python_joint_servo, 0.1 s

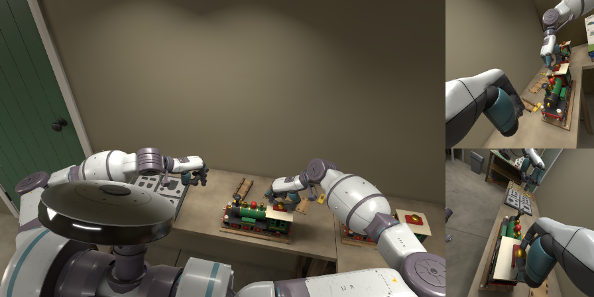R joints 140 77 -119 110 121 -58 -51, 608 -352 159, -2 -1 -100, 29 96 -1, 11, tips 24 36 133, 26 78 135, 9 55 79. L joints 92 46 -62 132 54 -59 41, 605 -33 223, 16 -30 -94, -68 66 -33, 0, tips 30 -55 100, 26 -59 153, 8 -54 93. Torso joints 443. Base. Camera -212 -284 1115, 75 15 -64, 21 -98 1
right.servo_j([2.450, 1.335, -2.073, 1.920, 2.119, -1.005, -0.890])
right.gripper.move(0.011)
right.move_thumb(0.024, 0.036, 0.133)
right.move_index(0.026, 0.078, 0.135)
right.move_middle(0.009, 0.055, 0.079)
left.servo_j([1.604, 0.805, -1.089, 2.296, 0.934, -1.026, 0.714])
left.gripper.move(0.000)
left.move_thumb(0.030, -0.055, 0.100)
left.move_index(0.026, -0.059, 0.153)
left.move_middle(0.008, -0.054, 0.093)
torso.move(0.443)
base.move(0.000, 0.000, 0.000)

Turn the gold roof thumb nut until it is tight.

right.servo_j([2.471, 1.390, -2.081, 2.000, 1.943, -0.905, -0.576])
right.gripper.move(0.000)
right.move_thumb(0.024, 0.041, 0.131)
right.move_index(0.027, 0.072, 0.133)
left.move_thumb(0.030, -0.055, 0.099)
left.move_index(0.026, -0.059, 0.154)
